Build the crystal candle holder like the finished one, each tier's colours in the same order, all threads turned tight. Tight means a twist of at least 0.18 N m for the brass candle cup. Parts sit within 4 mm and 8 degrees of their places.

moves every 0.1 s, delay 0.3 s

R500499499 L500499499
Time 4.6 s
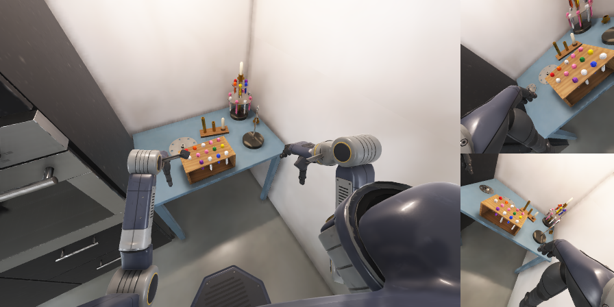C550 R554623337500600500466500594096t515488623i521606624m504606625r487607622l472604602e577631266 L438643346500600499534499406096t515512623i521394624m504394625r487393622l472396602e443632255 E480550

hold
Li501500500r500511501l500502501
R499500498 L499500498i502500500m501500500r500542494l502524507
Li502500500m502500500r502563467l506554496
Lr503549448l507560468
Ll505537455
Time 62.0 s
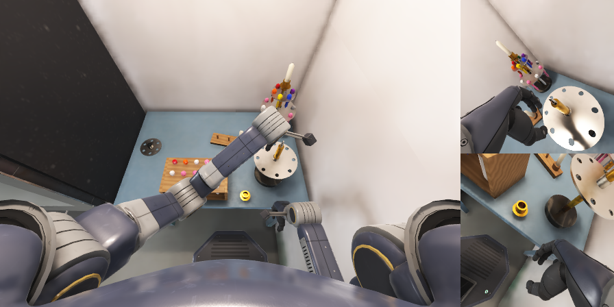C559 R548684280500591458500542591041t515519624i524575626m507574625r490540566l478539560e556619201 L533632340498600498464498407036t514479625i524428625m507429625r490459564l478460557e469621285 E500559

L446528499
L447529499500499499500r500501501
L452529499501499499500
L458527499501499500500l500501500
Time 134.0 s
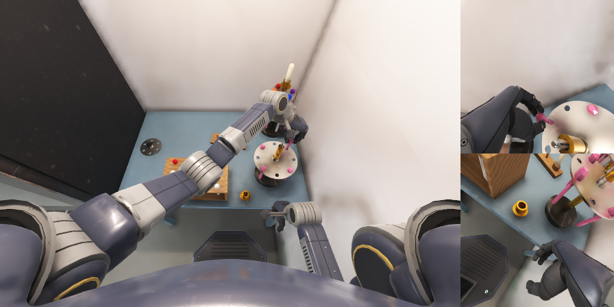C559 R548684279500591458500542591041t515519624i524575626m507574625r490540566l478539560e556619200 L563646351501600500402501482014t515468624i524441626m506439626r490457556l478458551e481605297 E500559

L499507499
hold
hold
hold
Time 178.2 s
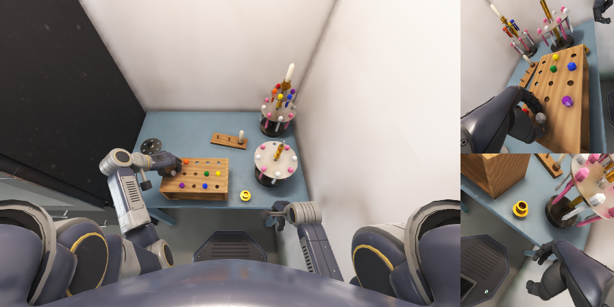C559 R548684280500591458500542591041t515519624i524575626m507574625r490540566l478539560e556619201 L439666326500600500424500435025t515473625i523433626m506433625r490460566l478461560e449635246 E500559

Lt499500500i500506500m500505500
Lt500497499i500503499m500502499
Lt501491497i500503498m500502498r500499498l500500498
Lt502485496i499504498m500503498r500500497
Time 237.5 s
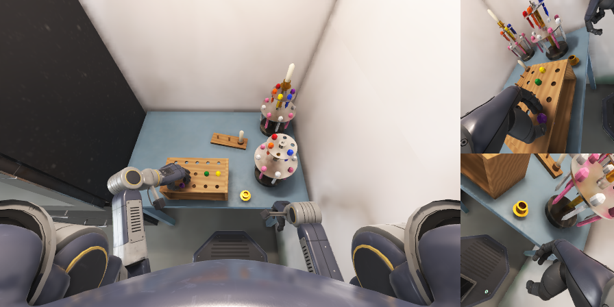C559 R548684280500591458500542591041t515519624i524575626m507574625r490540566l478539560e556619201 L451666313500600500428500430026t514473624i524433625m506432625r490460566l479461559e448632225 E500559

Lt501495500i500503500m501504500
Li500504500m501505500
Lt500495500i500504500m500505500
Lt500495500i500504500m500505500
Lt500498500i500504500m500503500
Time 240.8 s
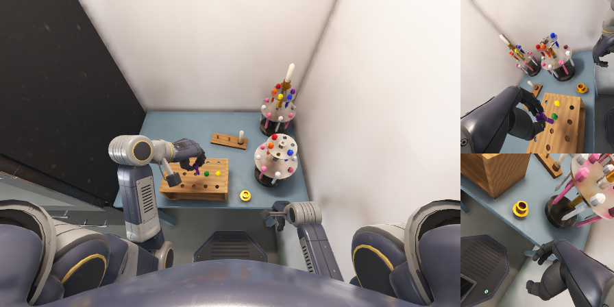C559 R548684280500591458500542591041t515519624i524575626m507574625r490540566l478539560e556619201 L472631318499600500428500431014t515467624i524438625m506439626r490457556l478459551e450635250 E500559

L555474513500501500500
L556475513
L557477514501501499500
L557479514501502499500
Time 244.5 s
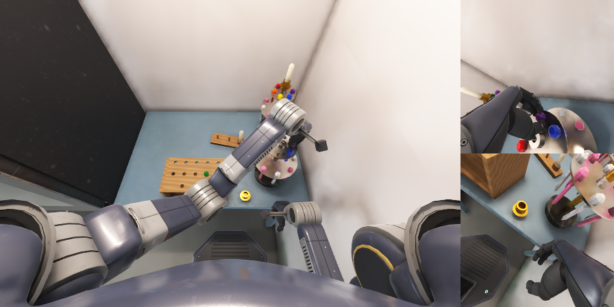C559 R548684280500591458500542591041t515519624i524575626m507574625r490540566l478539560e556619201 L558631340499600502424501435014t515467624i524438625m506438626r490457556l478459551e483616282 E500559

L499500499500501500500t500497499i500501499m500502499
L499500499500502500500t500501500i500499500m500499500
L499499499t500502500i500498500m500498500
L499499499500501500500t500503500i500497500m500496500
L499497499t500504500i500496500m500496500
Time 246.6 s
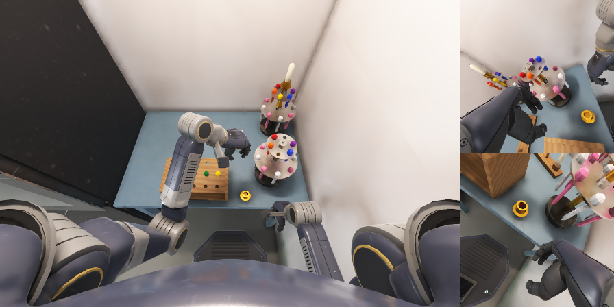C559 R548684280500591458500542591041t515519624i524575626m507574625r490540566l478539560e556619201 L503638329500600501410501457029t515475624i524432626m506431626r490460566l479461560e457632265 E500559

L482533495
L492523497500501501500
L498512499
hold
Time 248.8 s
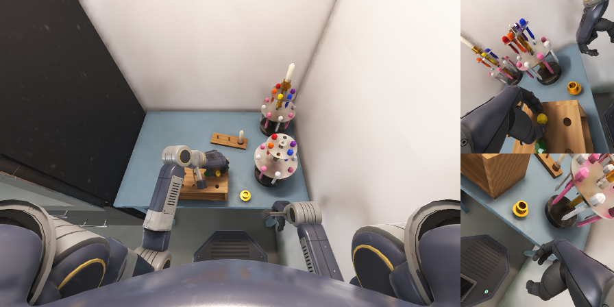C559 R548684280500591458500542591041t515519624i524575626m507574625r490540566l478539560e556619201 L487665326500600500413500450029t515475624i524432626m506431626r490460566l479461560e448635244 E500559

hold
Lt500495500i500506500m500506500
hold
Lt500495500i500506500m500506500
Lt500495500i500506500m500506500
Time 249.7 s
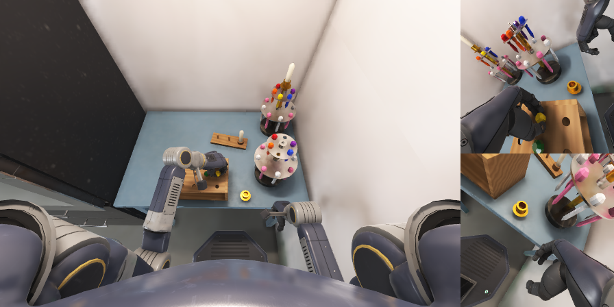C559 R548684280500591458500542591041t515519624i524575626m507574625r490540566l478539560e556619201 L487666326500600500413500450016t515470625i524440626m506439626r490460566l479461560e447635243 E500559

Lt501487497i499501499m500504498r500500497l501500497
Li499504498m500505498r500500497l501499497
L499498499t501491498r500500497l501499497
L498495499r500500497
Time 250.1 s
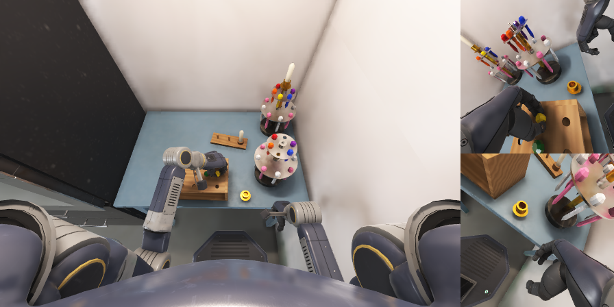C559 R548684280500591458500542591041t515519624i524575626m507574625r490540566l478539560e556619201 L487666326500600500413500450014t515469625i524441626m506440626r490460565l478461559e447635243 E500559

L498493499r500500497l500500498
L499492499r500500497l500500498
L500493499
L500494499r500499498l500499498
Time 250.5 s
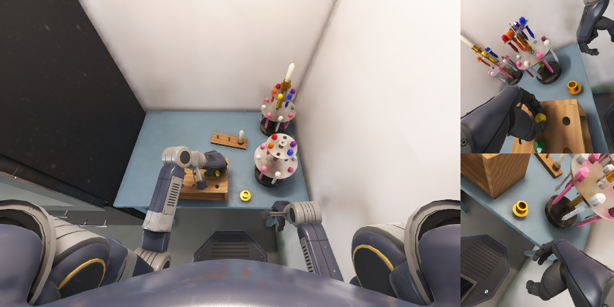C559 R548684280500591458500542591041t515519624i524575626m507574625r490540566l478539560e556619201 L487665326500600500413500450014t515469625i524441625m507440626r490460561l479460555e447635243 E500559

L500494499
L500494499
L500494499i500504499r500499499l500499499
L500494499
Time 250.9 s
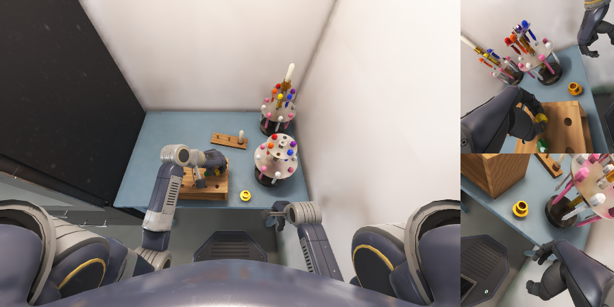C559 R548684280500591458500542591041t515519624i524575626m507574625r490540566l478539560e556619201 L487662325500600500413500450014t515469625i524441625m507440626r490459558l479459553e448635244 E500559

L500492500
L500490500t500490497m499506498r499499499
L500486499
L500482499
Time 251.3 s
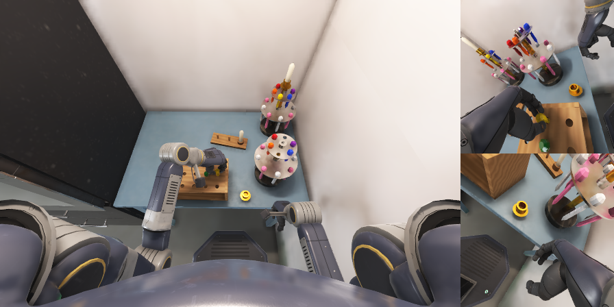C559 R548684280500591458500542591041t515519624i524575626m507574625r490540566l478539560e556619201 L487660325500600500413500450014t515469625i524441625m507440626r490458557l478458552e448635245 E500559

L500477499500502500500m500506497r500499499
L502469499500503500500l500500499
L511462500500508500500t501489497
L526456501500516500500
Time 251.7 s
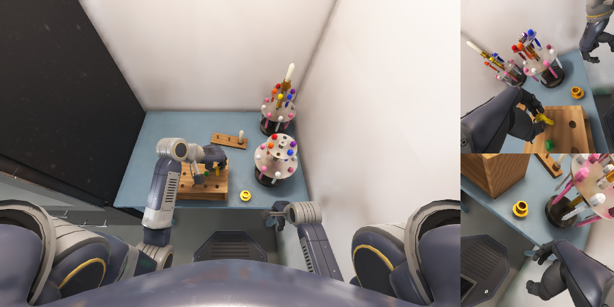C559 R548684280500591458500542591041t515519624i524575626m507574625r490540566l478539560e556619201 L487653326500600500413500450014t515469624i524441625m506440626r490457557l478458552e449635247 E500559

L539455502500523501500e524487554
L546459503500528501500i499505499
L551464503500531500500
L554468503500532500500t500488496m500507497
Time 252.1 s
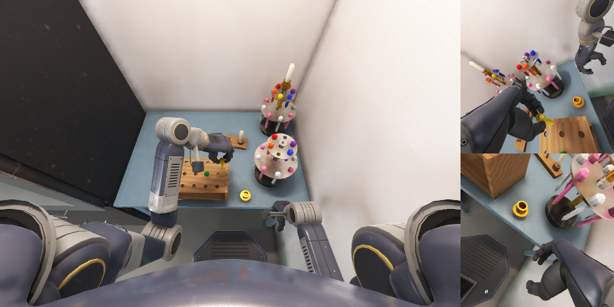C559 R548684280500591458500542591041t515519624i524575626m507574625r490540566l478539560e556619201 L495636326500600500406500466014t515469624i524441625m506440625r490457556l478458551e453634261 E500559

L555471503500531500500t501487496
L556474503500529499500i498505498
L554478503500525499500
L548484503500519499500
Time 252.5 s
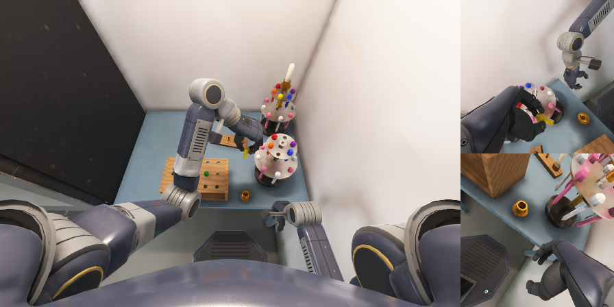C559 R548684280500591458500542591041t515519624i524575626m507574625r490540566l478539560e556619200 L517621328499600500401499513014t515469624i524441626m506440625r490457556l478458551e465623283 E500559

L537492502500512499500
L522501501500506499500
L510505500501503499500
hold
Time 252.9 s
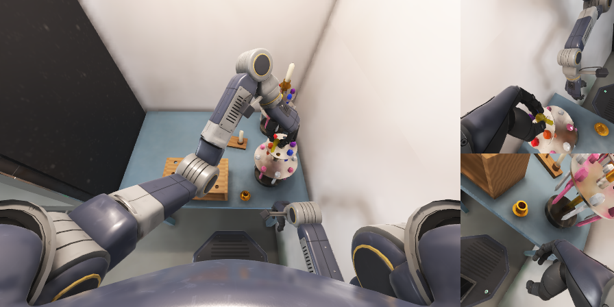C559 R548684279500591458500542591041t515519624i524575626m507574625r490540566l478539560e556619200 L539612329499600499411499546014t515469624i524441626m507440625r490457556l478458551e478607296 E500559

hold
L499499500500499499500
hold
L499500499
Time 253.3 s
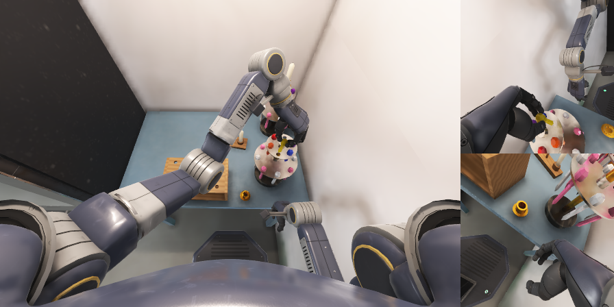C559 R548684279500591458500542591041t515519624i524575626m507574625r490540566l478539560e556619200 L544614330499600500413499550014t515469624i524441626m507440625r490457556l478458551e482603298 E500559

hold
hold
hold
hold
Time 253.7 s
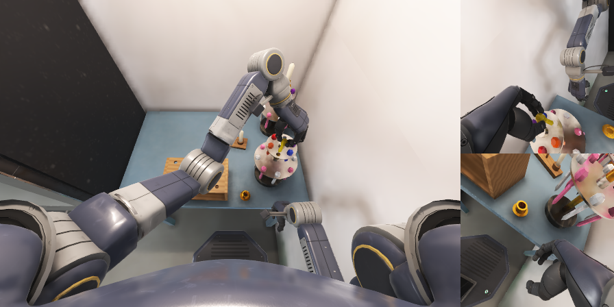C559 R548684279500591458500542591041t515519624i524575626m507574625r490540566l478539560e556619200 L544614330500600500413500549014t515469624i524441626m507440625r490457556l478458551e481603298 E500559

hold
L498499499
hold
Lt500488497
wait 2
L499504498499500500500
L499509498498500500500
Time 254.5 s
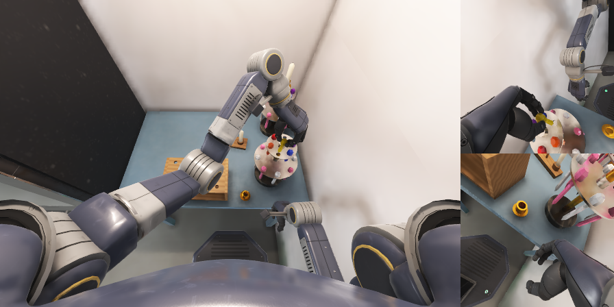C559 R548684279500591458500542591041t515519624i524575626m507574625r490540566l478539560e556619200 L544614330500600500413500549014t515469624i524441626m507440625r490457556l478458551e481603298 E500559

L499515498
L498519499
L498526499
L499531499500500499500
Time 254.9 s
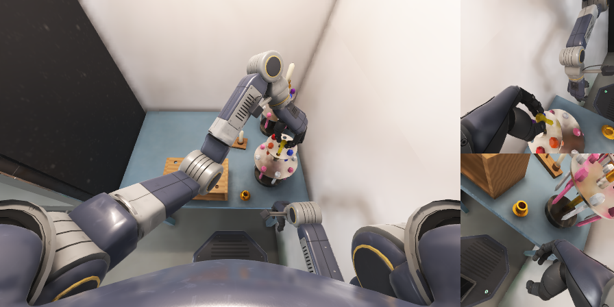C559 R548684280500591458500542591041t515519624i524575626m507574625r490540566l478539560e556619200 L544616330500600498413501549014t515469624i523441626m507440625r490457556l478458551e481604297 E500559

L499526499
L499516499
L499507499
hold
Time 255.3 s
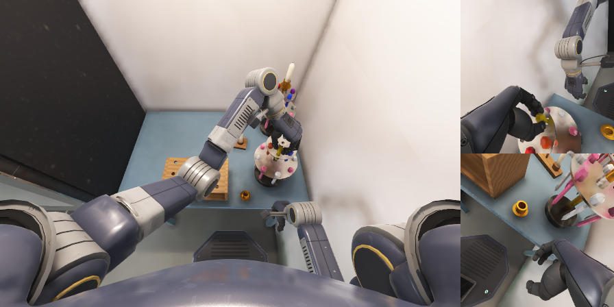C559 R548684279500591458500542591041t515519624i524575626m507574625r490540566l478539560e556619200 L544627329500600498413501549014t515469624i523441626m507440625r490457556l478458551e479609294 E500559

hold
L499499499500499500500t500491498i500504499m499506498
Lt500497499i500501499m500502499
L499499499500499500500t500501500i500499500m500499500
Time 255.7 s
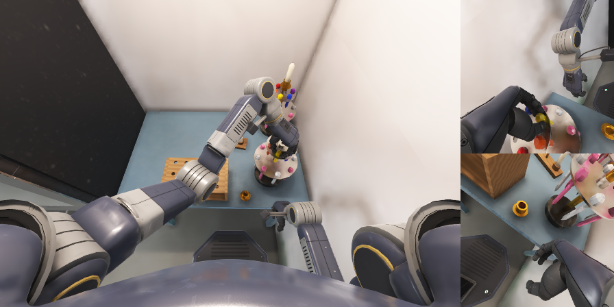C559 R548684280500591458500542591041t515519624i524575626m507574625r490540566l478539560e556619200 L544631329501600498413502549014t515469624i523441626m507440625r490457556l478458551e478610293 E500559

L499499499500498500500t500502500i499498500m500498500
Lt500503500i500496500m500497500
L499498499500499500500t500504500i500496500m500496500
L499490499i500494500m500495500r500502503l501502504
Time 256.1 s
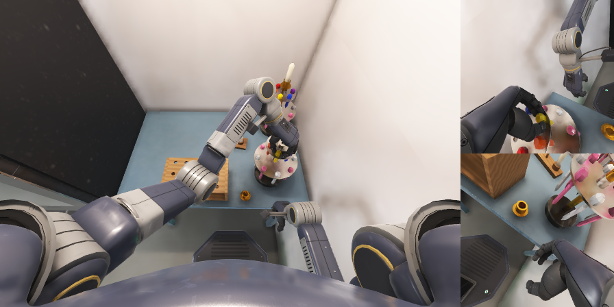C559 R548684280500591458500542591041t515519624i524575626m507574625r490540566l478539560e556619200 L544631330500600498412502548016t514470625i524441625m506439625r490457556l478458551e478610293 E500559

L497482499500499500500t501501500r500501503l500501503
L488482499500497500500r500502506l501502506
L476488498500494500500r500501504l500501503
L459502496501488500500l500500503e481523484
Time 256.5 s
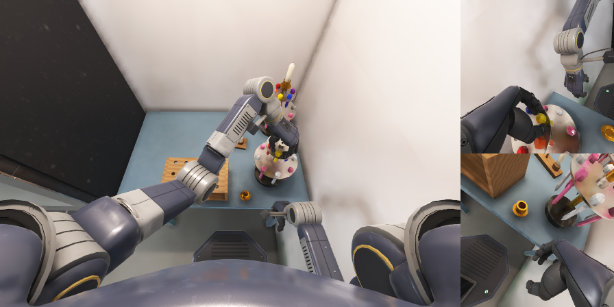C559 R548684280500591458500542591041t515519624i524575626m507574625r490540566l478539560e556619200 L544630330500600497411501546024t514474625i524436625m506435625r490457557l478459552e478610293 E500559

L446515495501481500500r500500502l500500502
L440523495500476500500r500500502
L440526495500473501500r500500502l501500502
L441528495500472501500r500500502
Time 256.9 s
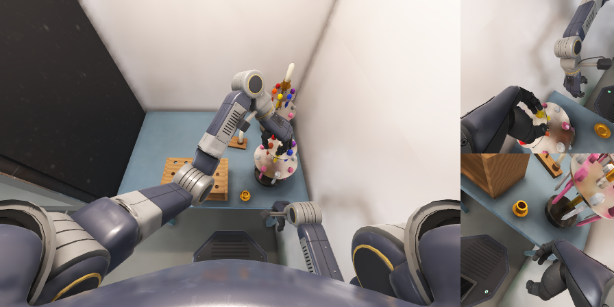C559 R548684279500591458500542591041t515519624i524575626m507574625r490540566l478539560e556619200 L534626329501600498407501537027t515474625i523433625m506433625r490459562l478461557e473615290 E500559

L442530496500471501500l501500501
L444532496500472501500
L445532496500474501500
L449532496501478501500
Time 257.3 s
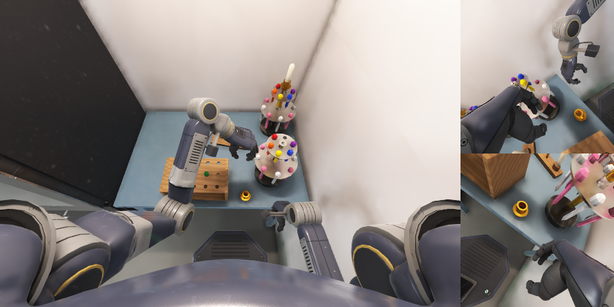C559 R548684280500591458500542591041t515519624i524575626m507574625r490540566l478539560e556619201 L508637328501600499400501498027t515474625i523433625m506433625r490459565l479460559e459629273 E500559

L455531496501482501500
L469526497500489500500
L483519498500494500500
L493510499
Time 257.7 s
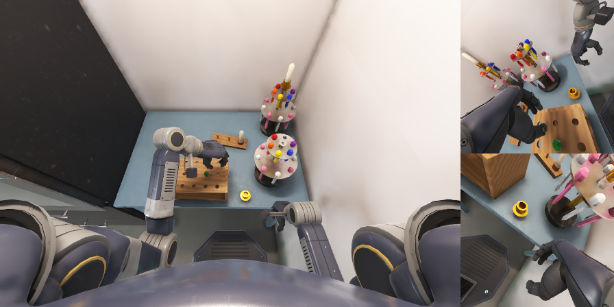C559 R548684280500591458500542591041t515519624i524575626m507574625r490540566l478539560e556619201 L484651326500600500409500460027t515474625i523433625m506433625r490459565l479461559e450635252 E500559

L498503499
hold
hold
hold
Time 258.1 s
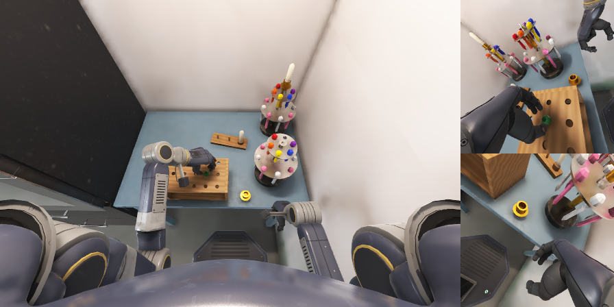C559 R548684280500591458500542591041t515519624i524575626m507574625r490540566l478539560e556619201 L475660326501600500414500449027t515474625i523433625m506433625r490459565l479461559e448635244 E500559

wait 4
L501500500
hold
hold
hold
L500507499500499500500
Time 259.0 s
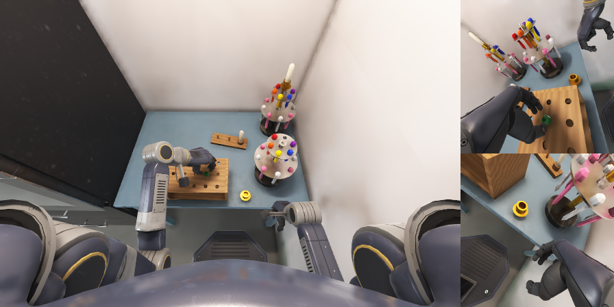C559 R548684280500591458500542591041t515519624i524575626m507574625r490540566l478539560e556619201 L475660326500600500414500449027t515474625i523433625m506433625r490459565l479461559e448635244 E500559

L500515499
L500515498500499500500
L500511498
L500506499
hold
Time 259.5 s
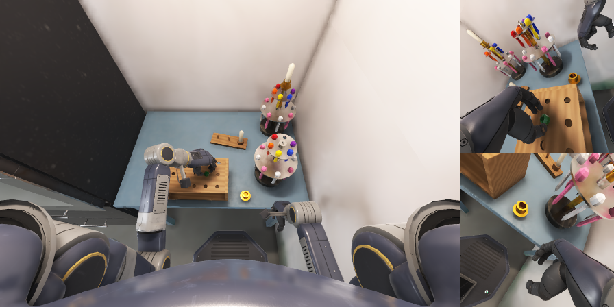C559 R548684280500591458500542591041t515519624i524575626m507574625r490540566l478539560e556619201 L475663326500600500414500448027t515474625i523433625m506433625r490459565l479461559e448635243 E500559

hold
hold
Lt500494500i500505500m500505500
hold
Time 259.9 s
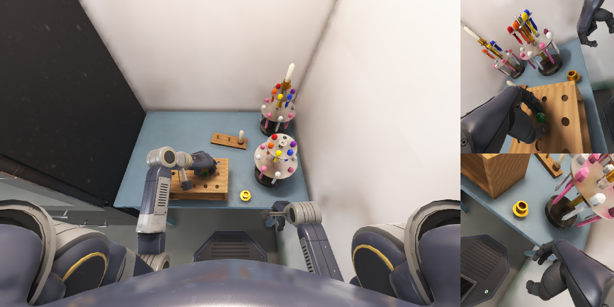C559 R548684280500591458500542591041t515519624i524575626m507574625r490540566l478539560e556619201 L475667326500600500415500448027t515474625i523433625m506433625r490459565l479461559e448635241 E500559

Lt500494500i500505500m500506500
Lt500495500i500505500m500506500
Lt500500499i500506500m500501500
Lt500496499i500502500m500502499
Lt500491497i499502498m500503498r500500499l500500499
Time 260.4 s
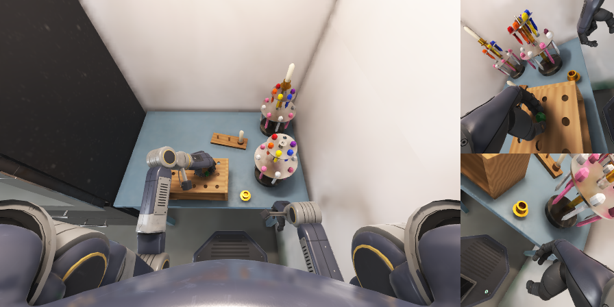C559 R548684280500591458500542591041t515519624i524575626m507574625r490540566l478539560e556619201 L475666326500600500415500448016t515469625i524438626m506438626r490459565l479461559e448635241 E500559

Lt501488497m500504498r500500497l500500497
L500498499t501490497i499503498
L499495499t501491498i500504499m500505498r500500497l501500497
L499492499r500500497
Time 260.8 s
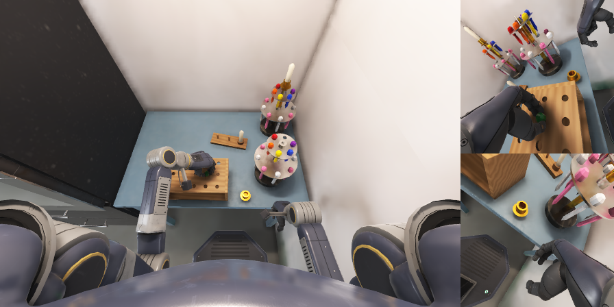C559 R548684280500591458500542591041t515519624i524575626m507574625r490540566l478539560e556619201 L475666326500600500415500448015t515469624i524439625m506439626r490459565l479461559e448635241 E500559

L500492499i499505499l501499498
L500493499r500500497l500500498
L500494499t501490497l500500498
L500494500r500499497l500500498
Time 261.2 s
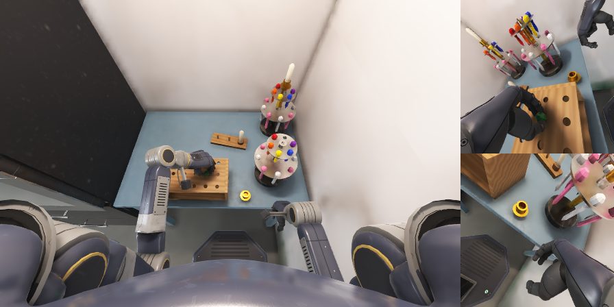C559 R548684280500591458500542591041t515519624i524575626m507574625r490540566l478539560e556619201 L475664326500600500415500448014t515468624i524439625m507439626r490459561l479460555e448635242 E500559

L500494500l500499498
L500493499
L500492499r499499499l500499499
L500490499
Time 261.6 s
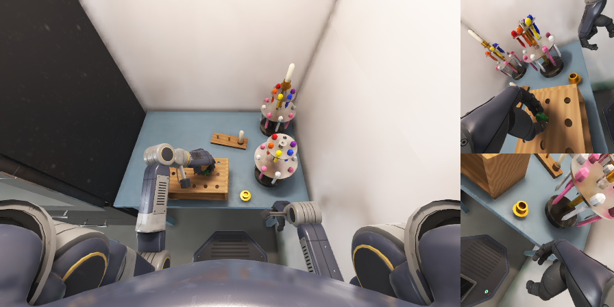C559 R548684280500591458500542591041t515519624i524575626m507574625r490540566l478539560e556619201 L475662326500600500415500448014t515468624i523439625m507439626r490459558l479460553e448635243 E500559

L500488499
L500483499
L500478499
L504470501
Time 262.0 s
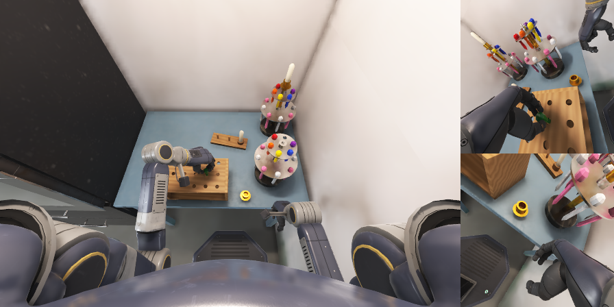C559 R548684280500591458500542591041t515519624i524575626m507574625r490540566l478539560e556619201 L475658326500600500415500448014t515468624i523439625m507439626r490458557l478459552e448635244 E500559

L512460503
L524454506
L538455510500501500500
L547458513e522489546
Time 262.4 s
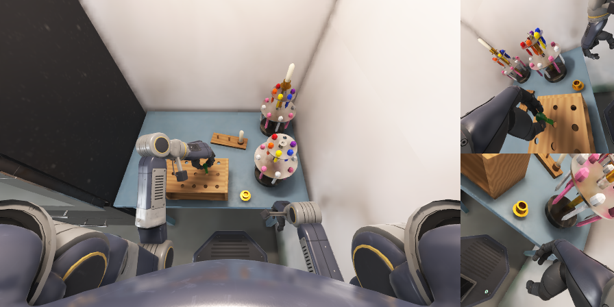C559 R548684280500591458500542591041t515519624i524575626m507574625r490540566l478539560e556619201 L476647326500600500415500448014t515468624i523439625m507439625r490458557l478459552e449635249 E500559

L552462514
L555465515
L556468516500501500500
L557471516
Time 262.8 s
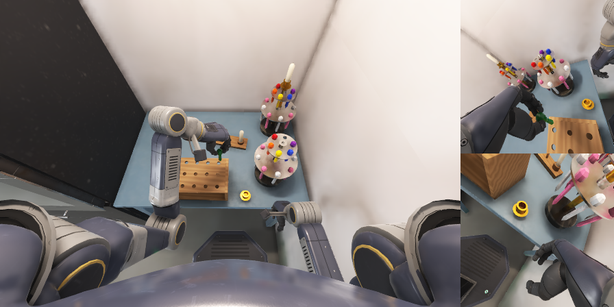C559 R548684280500591458500542591041t515519624i524575626m507574625r490540566l478539560e556619201 L493628331500600500414500448014t515468624i523439625m507439625r490458557l478459552e455632267 E500559

L557473516t501489497i499506498m499506497r500499499l500499499
L558477516t501488497m499507497
L560481517
L559489517m500506498
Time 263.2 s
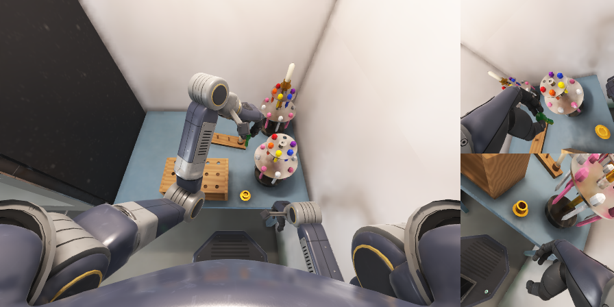C559 R548684280500591458500542591041t515519624i524575626m507574625r490540566l478539560e556619201 L518614339500600499414499449014t515468624i523439625m507439625r490458556l478459551e468622284 E500559

L555499516
L541510512
L522518506
L506517502
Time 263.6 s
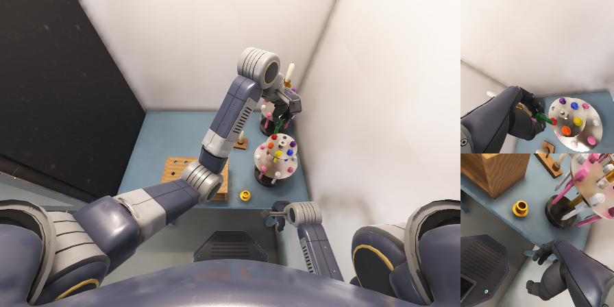C559 R548684280500591458500542591041t515519624i524575626m507574625r490540566l478539560e556619200 L544607346499600499414499449014t515468625i523439625m506439625r490457556l478458551e481609293 E500559

L499510500
L498502500
hold
hold
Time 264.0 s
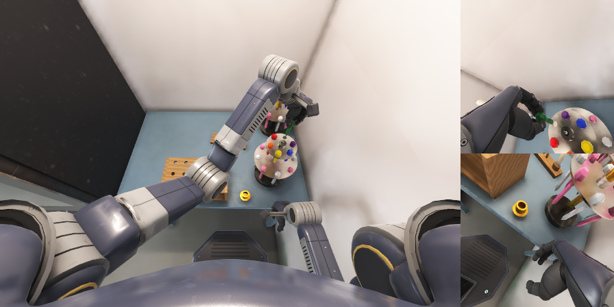C559 R548684279500591458500542591041t515519624i524575626m507574625r490540566l478539560e556619200 L553613349500600500414499449014t515468625i523439625m506439625r490457556l478458551e485605293 E500559

hold
hold
hold
hold
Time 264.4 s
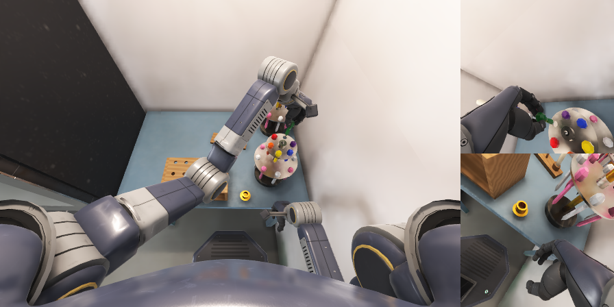C559 R548684279500591458500542591041t515519624i524575626m507574625r490540566l478539560e556619200 L553614349500600500414500449014t515468625i523439625m506439625r490457556l478458551e485606293 E500559

hold
L498499498
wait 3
L498504498
L498510498499500501500
